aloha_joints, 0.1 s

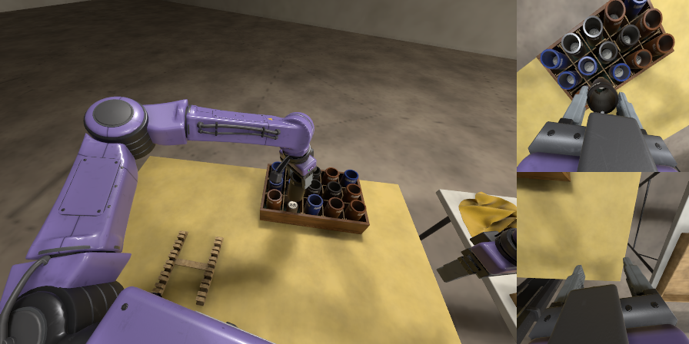R joints 166 98 22 126 -47 -126 55, 379 -377 221, 0 0 -100, 39 -92 0, 72. L joints 109 25 72 96 -61 -77 55, 537 20 228, 23 -16 -96, -59 -81 0, 53. Torso joints 767. Base. Head 18 49. Camera 125 23 701, 63 20 -75, 30 -95 0
[1.900, 0.445, 1.261, 1.678, -1.065, -1.349, 0.958, 0.57, 2.900, 1.713, 0.380, 2.205, -0.825, -2.201, 0.968, 0.77, 0.767, 0.000, 0.000, 0.000, 0.307, 0.850]

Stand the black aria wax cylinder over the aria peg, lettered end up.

[1.885, 0.443, 1.249, 1.683, -1.092, -1.327, 0.961, 0.51, 2.899, 1.714, 0.381, 2.205, -0.825, -2.202, 0.969, 0.77, 0.767, 0.000, 0.000, 0.000, 0.306, 0.850]
